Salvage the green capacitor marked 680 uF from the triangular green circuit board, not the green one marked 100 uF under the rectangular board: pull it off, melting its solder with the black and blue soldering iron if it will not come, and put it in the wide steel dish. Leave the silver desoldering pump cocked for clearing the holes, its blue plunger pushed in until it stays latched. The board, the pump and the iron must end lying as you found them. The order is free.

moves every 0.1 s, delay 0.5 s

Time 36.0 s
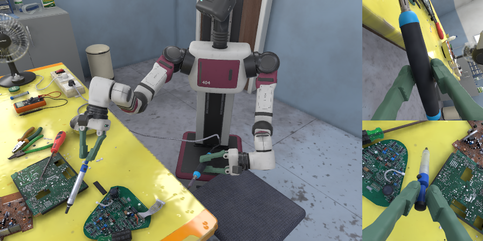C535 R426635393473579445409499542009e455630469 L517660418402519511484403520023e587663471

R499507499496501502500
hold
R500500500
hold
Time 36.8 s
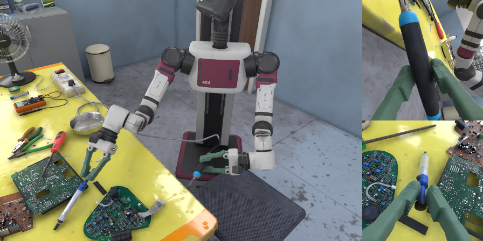C535 R424649390461562432413500550009e459647477 L517660418402518511484403520023e587663471

R503526505
R502522504
R501517502
R501514501
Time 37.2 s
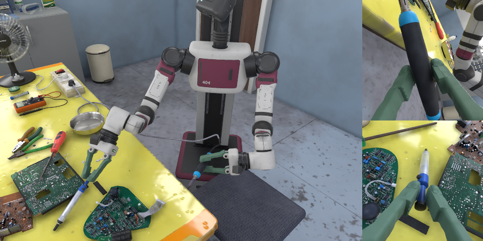C535 R425654391461562432413500550009e460650479 L517660418402518511484403520023e587663471

R501512501500500500511
hold
R500502501
hold
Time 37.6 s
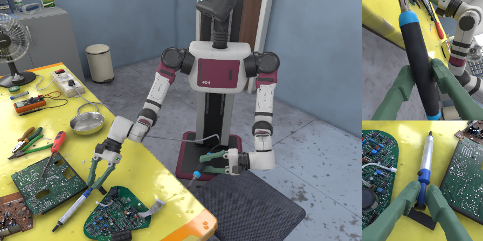C535 R425664392461562432413500550009e462655483 L517660418402518511484403520023e587663471

hold
hold
hold
hold
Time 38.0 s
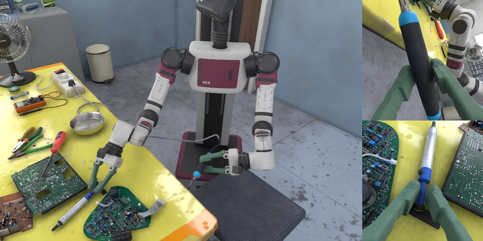C535 R426667393461562432413500550017e463657484 L517660418402518511484403520023e587663471

R500485500
R501471499
R505466498500499500500
R513469495501498499514
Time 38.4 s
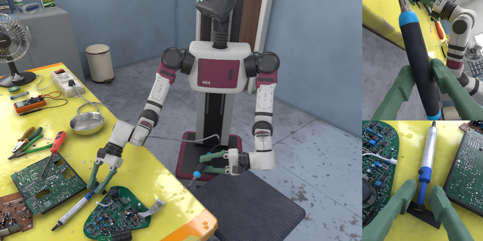C535 R426667393461562432413500550020e463657484 L517660418402518511484403520023e587663471

R528480488503495499500
R543493482504492499500
R549500479504491498500
R550501479504490498500
